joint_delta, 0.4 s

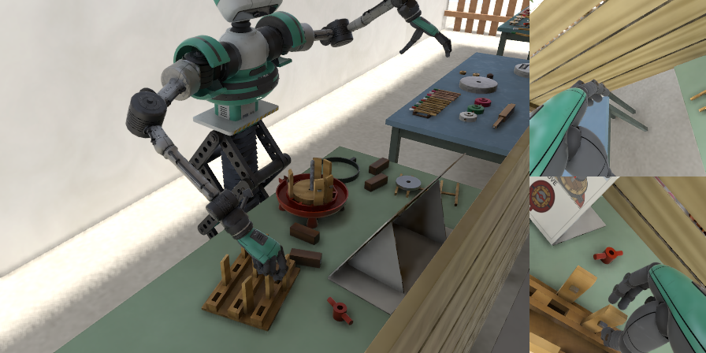R joints 79 78 -105 77 117 -27 -34, 503 -492 875, 2 1 -100, 97 26 2, 30, tips 15 24 125, 24 69 126, 6 69 125, -10 40 66, -22 39 59. L joints 55 75 -22 101 64 -92 32, 485 457 1193, -1 0 -100, -94 -34 1, 96, tips 15 32 111, 21 -125 111, 4 -125 113, -12 -126 108, -30 -122 88. Torso joints 325. Base. Camera 1064 -1177 1695, -54 66 -52, 78 62 -3

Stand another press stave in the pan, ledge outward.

R492495502493509506491489t500506500i500493499m500495500r500500500l500500500 Lt500500500i500500500m500500499r500499500l500500500 B500500500
